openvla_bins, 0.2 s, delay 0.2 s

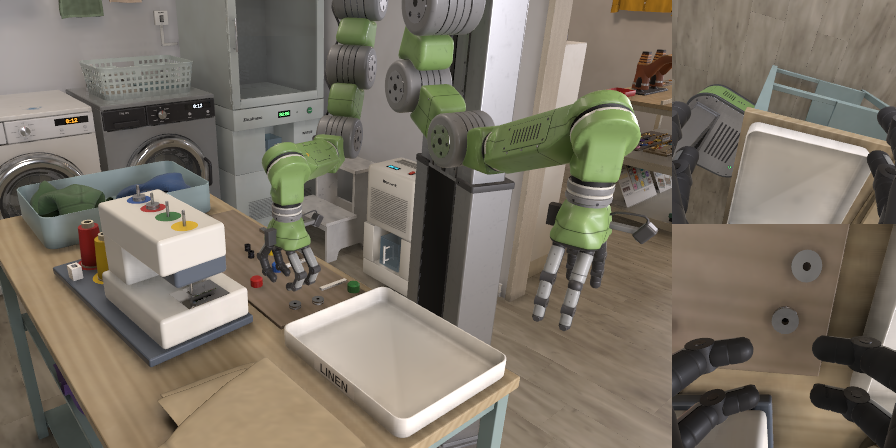R -99 123 1191, -1 92 39, 70 28 -65, 36, tips 19 -26 131, 18 26 131, -18 25 130, -18 -25 131. L 343 105 847, -1 92 39, -61 30 -73, 126, tips 18 74 147, 18 -74 147, -18 -74 147, -18 74 147. Base. Camera 1422, 1 -92 -39

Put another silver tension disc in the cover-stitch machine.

125 125 120 128 128 128 73 128 128 128 128 128 128 128 128 128 128 128 128 128 128 128 128 128 128 255 128 128 128 128 128 128 128 128 128 128 128 128 128 128 128
